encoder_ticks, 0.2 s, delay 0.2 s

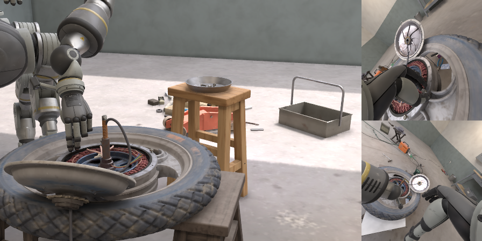R joints 30 -1 -66 135 -52 -98 40, 427 64 646, 0 0 -100, 100 0 0, 81, tips 13 -10 103, 18 89 104, 3 90 105, -11 90 102, -24 88 86. L joints 56 28 -56 79 -17 -36 65, 598 131 330, 0 1 -100, -99 14 0, 13, tips 13 -26 104, 20 -52 105, 5 -52 105, -8 -33 56, -18 -33 50. Torso joints 22. Camera 1586 -136 713, -83 46 -31, 49 87 0
2385,2038,1301,3584,1460,938,2500,81,13,-10,103,18,89,104,3,90,105,-11,90,102,-24,88,86,2687,2366,1413,2941,1859,1638,2791,13,13,-26,104,20,-52,105,5,-52,105,-8,-33,56,-18,-33,50,22

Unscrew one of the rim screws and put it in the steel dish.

2385,2038,1300,3584,1460,938,2499,81,13,-10,103,18,89,104,3,90,105,-11,90,102,-24,88,86,2887,2463,1129,2895,2102,1881,2553,13,12,-26,105,20,-52,105,6,-53,105,-8,-33,56,-17,-33,50,22
